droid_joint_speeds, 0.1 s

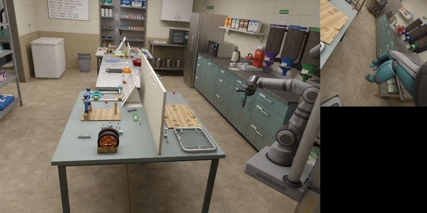R joints -10 -19 -8 119 -38 65 73, 380 -92 296, 1 1 -100, 50 -86 0, 22, tips 13 22 104, 18 57 105, 4 56 105. Torso joints 582. Base. Camera -221 1322 831, 64 -66 -38, -69 -71 8

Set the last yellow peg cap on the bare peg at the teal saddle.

[0.01, -0.07, -0.03, 0.04, 0.00, -0.01, -0.04, 0.73, 0.000, 0.000, 0.000, 0.000, 0.000, 0.000, 0.000, 0.000, 0.000, 0.000, -0.010, -0.126, 0.11]
